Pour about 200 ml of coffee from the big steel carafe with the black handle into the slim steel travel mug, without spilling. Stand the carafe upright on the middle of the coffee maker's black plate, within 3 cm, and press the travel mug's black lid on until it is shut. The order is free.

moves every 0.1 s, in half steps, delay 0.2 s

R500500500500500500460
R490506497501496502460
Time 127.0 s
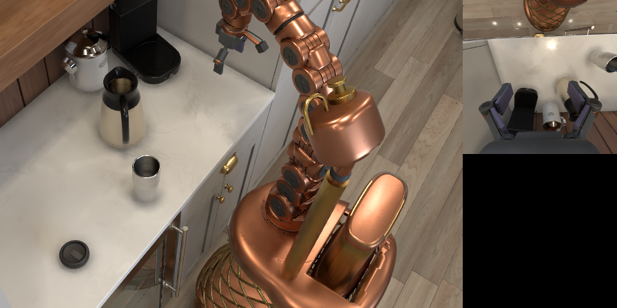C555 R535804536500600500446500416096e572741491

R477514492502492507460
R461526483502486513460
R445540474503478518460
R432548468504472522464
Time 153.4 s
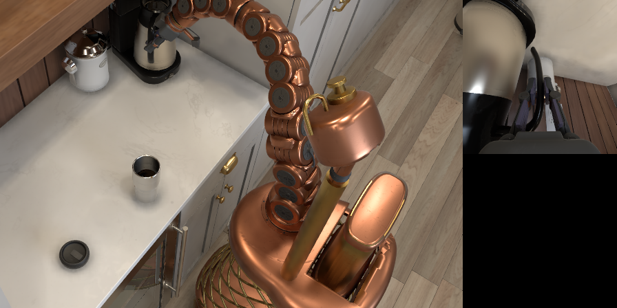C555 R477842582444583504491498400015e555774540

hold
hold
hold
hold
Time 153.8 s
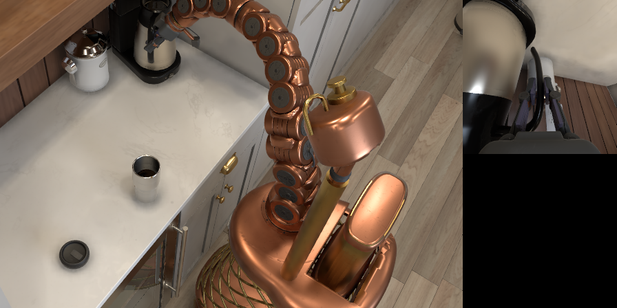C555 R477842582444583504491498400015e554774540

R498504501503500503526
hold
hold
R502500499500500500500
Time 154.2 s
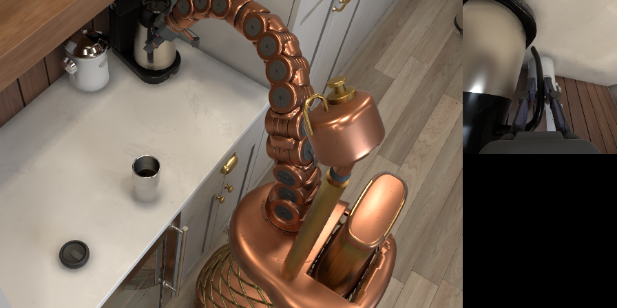C555 R476843582443582505490500400019e555774540

hold
R501500498
R507500498
R522496496
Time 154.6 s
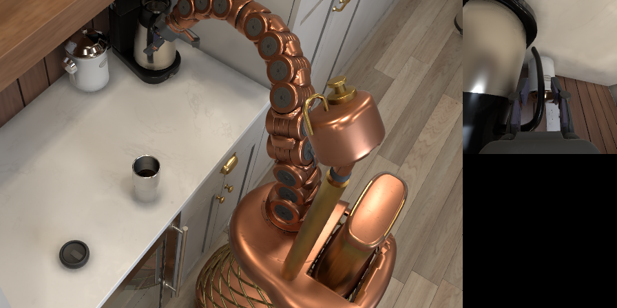C555 R477843582443582506490500400041e555774540

R543490494500500500540
R563486484500500500540
R557490466501498498540
R523498434499496498540
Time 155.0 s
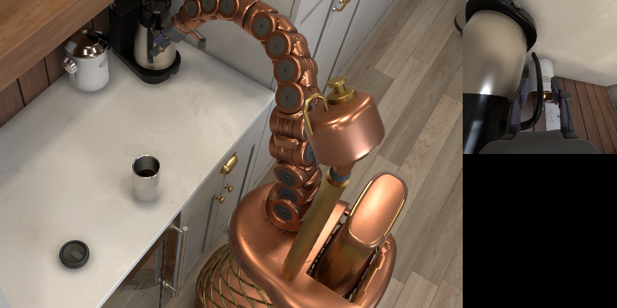C555 R483841581443582506490500400044e560773539

R488504411499496498540
R469512398499494498533
R462510398501494498500
R462512398499494498500
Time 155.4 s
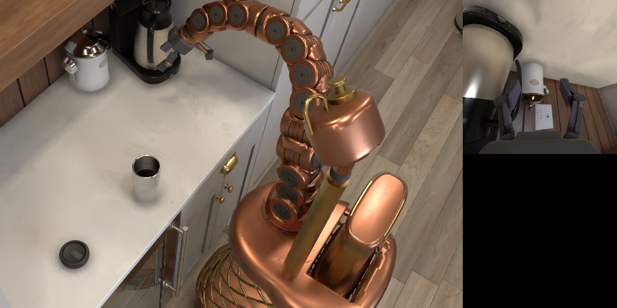C555 R487841566444583505492500400077e568768532

R462514400499494498500
R460512399498494499500
R461510397498494499500
R461512397500494500500
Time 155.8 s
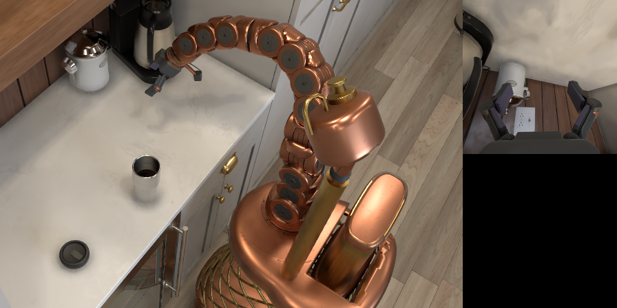C555 R478844544445584503496501400096e562765520

R460512399500494500500
R461512397498494499500
R461512397498494499500
R461512397498494499500
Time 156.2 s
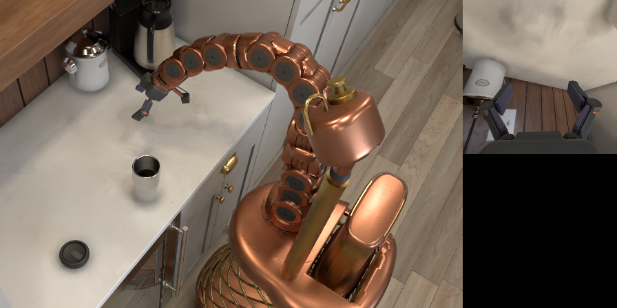C555 R470847522446584501500501400096e554763507

R461512397499494498500
R461512397499494498500
R461514397498494499500
R461514397498494499500
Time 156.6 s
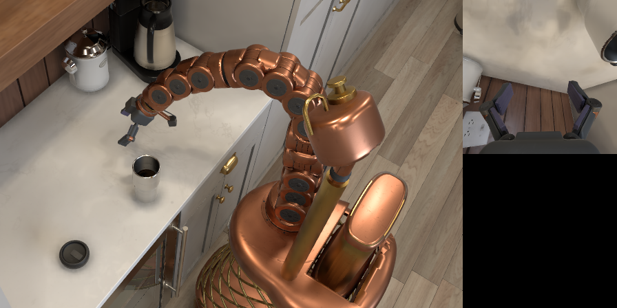C555 R461849497447585499504501400096e543762489

R461512397500494500500
R461514395500494500500
R463518396498492499500
R467522397498492499500
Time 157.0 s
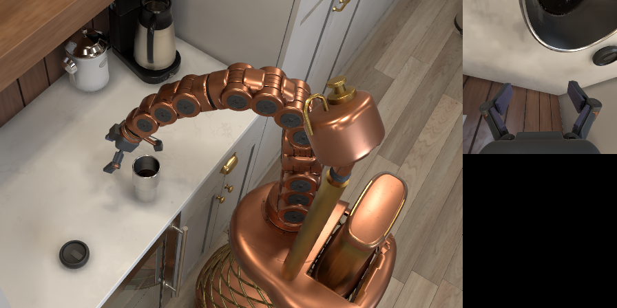C555 R454852478448585497507501400096e537763477

R469528398498490499500
R471532398499488498500
R472536401499488498500
R478542402499488498500
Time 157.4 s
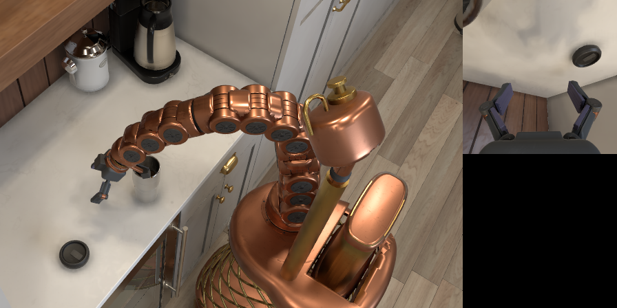C555 R447858456450586494513501401096e529767462

R480548403499486498500
R481548405499486498500
R483544412499488498500
R485536427498490499500
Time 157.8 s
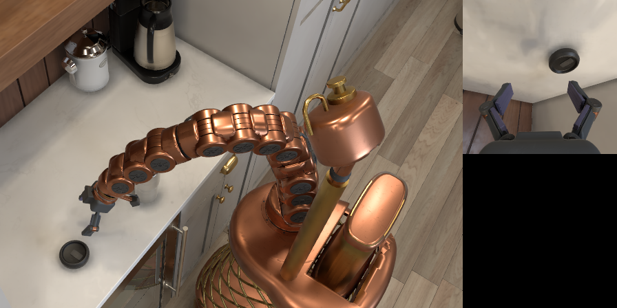C555 R443867436453588490522501403096e521774449

R489522449498492499500
R495512474
hold
hold
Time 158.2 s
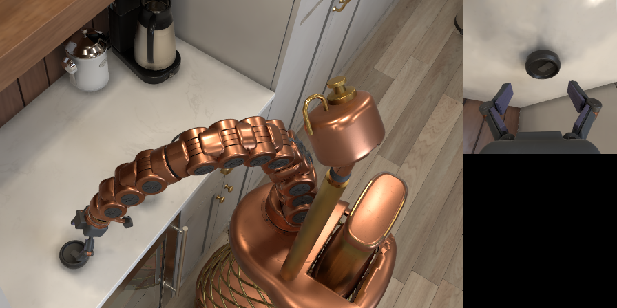C555 R440874423455589487528500404096e515780440

R493520496
R486542492
R484554491
R485550494
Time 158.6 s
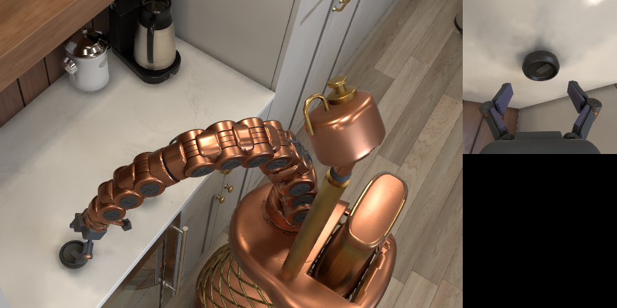C555 R439877422455589487528500404096e514782440

R491544495
R494536498
R496518499
hold
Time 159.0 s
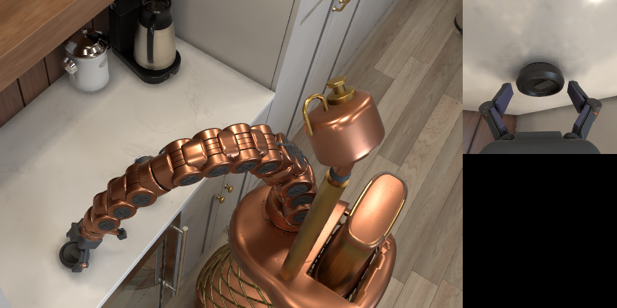C555 R436887420456589487528500404096e508789438

hold
R502498501500500500471
hold
hold
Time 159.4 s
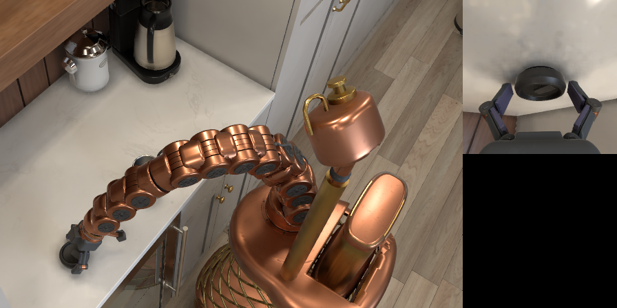C555 R436889420455588486528500404096e506791438

hold
hold
hold
hold
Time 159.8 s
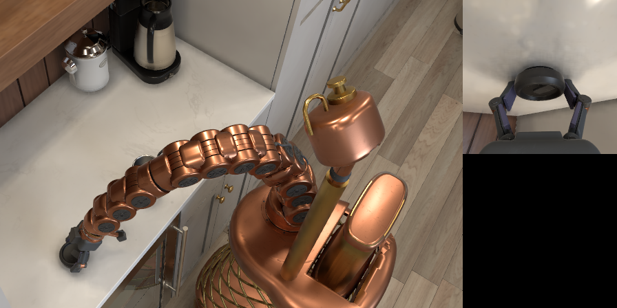C555 R436889420455588486528500404081e507791438

hold
hold
hold
R501480502
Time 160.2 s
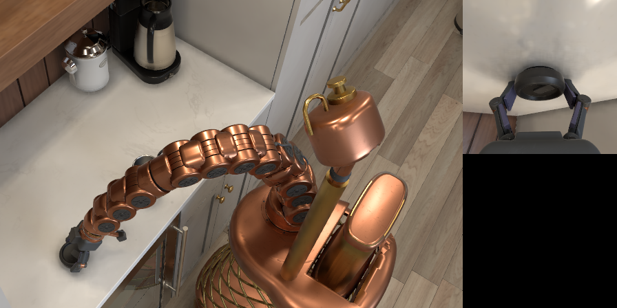C555 R436889420455588486528500404080e507791438

R503456505
R512434518500498500500
R522426531500496500500
R536428550500496500500
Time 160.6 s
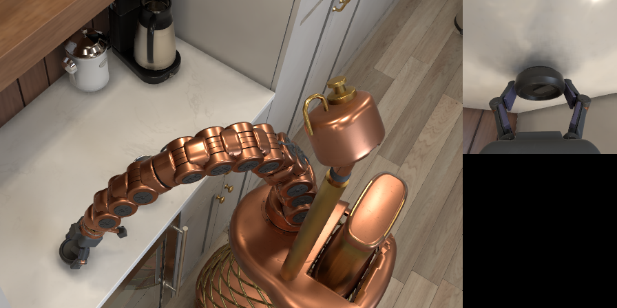C555 R437882421455588486529500404080e509788438

R543434562501496498500
R547442569501496498500
R547442569501496498500
R549444570501496498500
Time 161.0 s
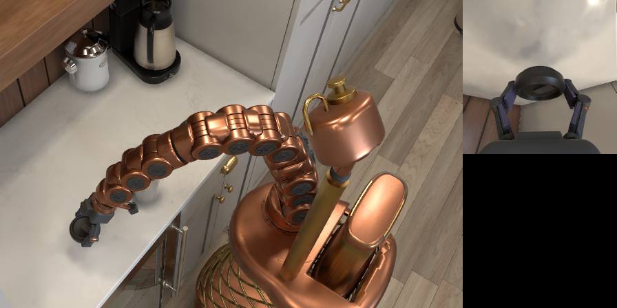C555 R445867432455588485532500405080e518776448

R547444569501496498500e558458554
R549444568501494498500
R547442567
R546442571501496498500
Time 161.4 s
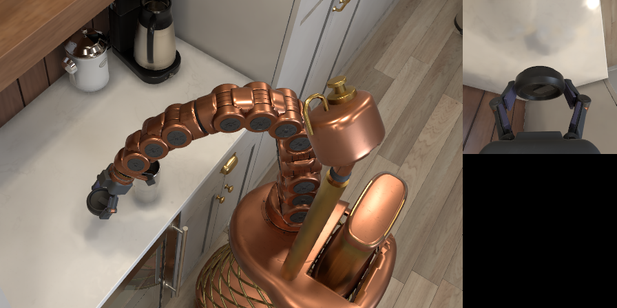C555 R455855447456588483535500406080e530766462

R549444570501494498500
R556454568501494498500
R563468564502492499500
R568496553502490499500
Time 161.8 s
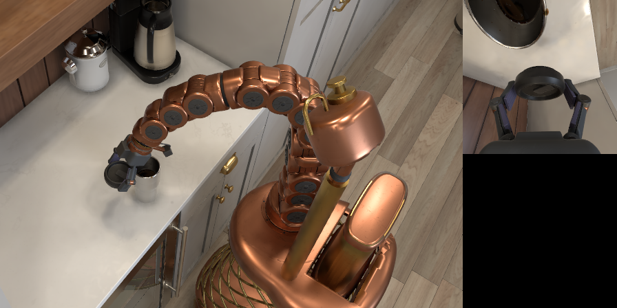C555 R466843462456588481539500408080e544759475

R565522543501492498500
R543530531
R526528520
R510520509
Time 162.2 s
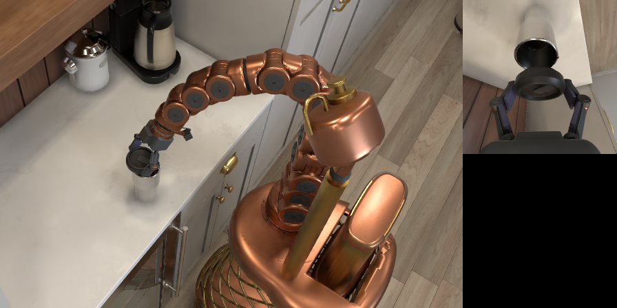C555 R479843473457588479544500410080e557757486

hold
hold
hold
R502504501503500490500
